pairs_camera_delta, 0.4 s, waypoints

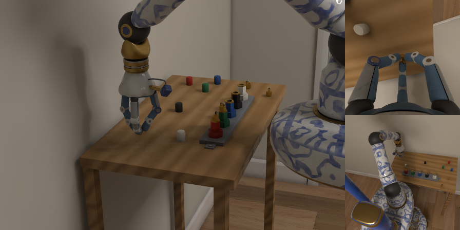R -82 30 1418, 2 92 38, -93 16 -34, 10, tips 0 -13 145, 12 6 144, -11 6 145. Base. Camera 625, -3 -92 -38

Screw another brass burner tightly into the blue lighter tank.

position x=+71 y=-54 z=+31 rotation rx=-0.8 ry=-29.6 rz=-12.7 grip=-10 thumb thumb_x=+0 thumb_y=+14 thumb_z=-8 index index_x=-19 index_y=-10 index_z=-12 middle middle_x=+20 middle_y=-11 middle_z=-14 | base forward=+0 left=+0 turn_left=+0.0
